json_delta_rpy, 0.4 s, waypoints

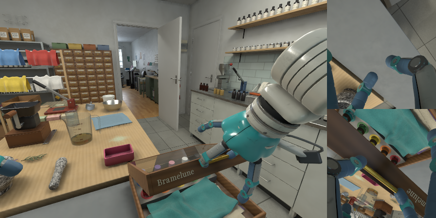R 400 -185 1093, 52 14 -84, -23 97 3, 54, tips 0 -33 123, 75 0 122, 0 34 123, -75 0 122. L 315 211 1159, 0 0 -100, -96 -28 0, 20, tips 0 17 123, 90 0 114, 0 -16 123, -96 0 108. Base. Head -12 17. Camera 168 -18 1282, 94 -19 -30, -20 -98 0

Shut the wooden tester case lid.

{"right": {"position": {"x": -28.3, "y": -7.4, "z": -43.7}, "rotation": {"roll": 0.8, "pitch": -0.4, "yaw": 0.0}, "grip": 0.31, "thumb": {"thumb_x": 0.0, "thumb_y": 14.8, "thumb_z": -5.0}, "index": {"index_x": -0.1, "index_y": 0.0, "index_z": 0.1}, "middle": {"middle_x": 0.0, "middle_y": -27.1, "middle_z": -11.1}, "ring": {"ring_x": -0.1, "ring_y": 0.0, "ring_z": -0.1}}, "left": {"position": {"x": -0.7, "y": -0.7, "z": 0.1}, "grip": 0.15, "index": {"index_x": 3.8, "index_y": 0.0, "index_z": -3.4}, "middle": {"middle_x": 0.0, "middle_y": -0.1, "middle_z": 0.0}, "ring": {"ring_x": -0.1, "ring_y": 0.0, "ring_z": -0.1}}}
